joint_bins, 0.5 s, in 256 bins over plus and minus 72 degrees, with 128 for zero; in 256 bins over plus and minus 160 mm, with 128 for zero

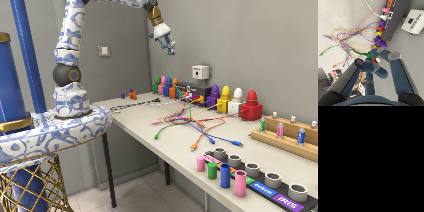R joints -20 12 -22 91 -2 58 19, 568 -15 316, 33 -11 -94, 88 -31 35, 20, tips 0 29 103, 12 0 143, -14 1 145. Torso joints 553. Base. Camera -88 -1019 360, 47 84 -26, 86 -51 -7

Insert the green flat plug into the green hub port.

121 141 133 137 125 105 136 10 128 128 128 128 128 128 128 128 128 128 128 128 128
